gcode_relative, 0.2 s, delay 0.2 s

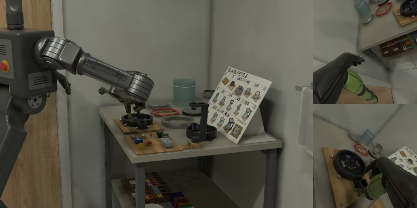R 499 -184 71, 31 5 -95, 93 16 32, 31, tips 15 14 125, 15 78 126, 6 43 75, -10 40 66, -21 39 60. L 445 288 118, -1 2 -100, -97 22 2, 96, tips 15 12 123, 21 -106 124, 4 -106 125, -13 -107 122, -28 -104 102. Base. Camera -1010 -1511 623, 76 60 -24, 62 -78 0

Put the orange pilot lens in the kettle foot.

T1 G91 G1 X-7.4 Y-23.0 Z-1.5 A-0.3 B3.0 C-2.7 S12.8
T1 M100 (thumb) -0.1 1.8 -0.5
